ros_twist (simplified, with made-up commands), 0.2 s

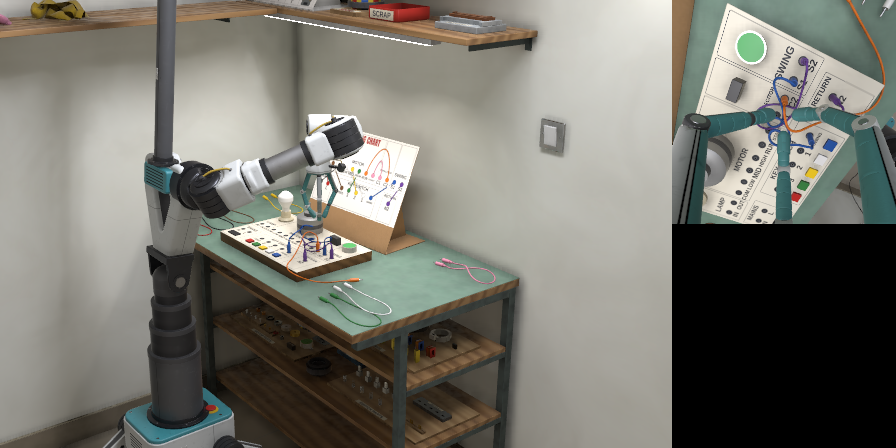R 497 -93 979, 0 0 -100, -100 9 0, 22, tips 0 -18 199, 15 9 200, -15 9 199. Base. Camera -1127 -2284 1935, 57 74 -34, 79 -61 0

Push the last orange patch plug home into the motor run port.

twist: {linear: {x: -0.003, y: -0.073, z: 0.047}, angular: {x: 0.00, y: 0.00, z: 0.02}}
gripper: {position: 0.022}
thumb: {thumb_x: 0.000, thumb_y: 0.000, thumb_z: 0.000}
index: {index_x: 0.000, index_y: 0.000, index_z: 0.000}
middle: {middle_x: 0.000, middle_y: 0.000, middle_z: 0.000}
cmd_vel: {linear: {x: 0.000, y: 0.000}, angular: {z: 0.00}}
